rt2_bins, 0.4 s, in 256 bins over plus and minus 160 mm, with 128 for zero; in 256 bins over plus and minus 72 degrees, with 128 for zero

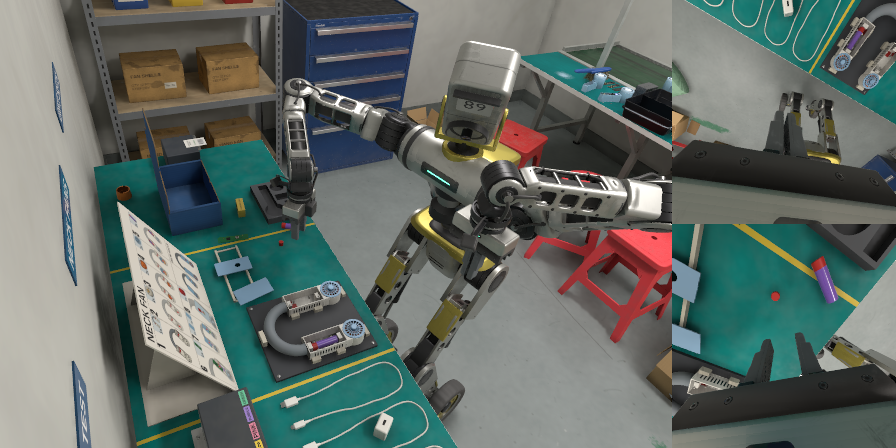R 355 -248 77, 0 0 -100, -89 -46 0, 32. L 328 259 332, 0 0 -100, 0 -100 0, 4. Base. Camera 980 554 983, -53 -55 -65, -76 64 8

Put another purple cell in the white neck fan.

0 101 72 123 128 128 154 182 128 128 128 128 128 128 239 128 128 128
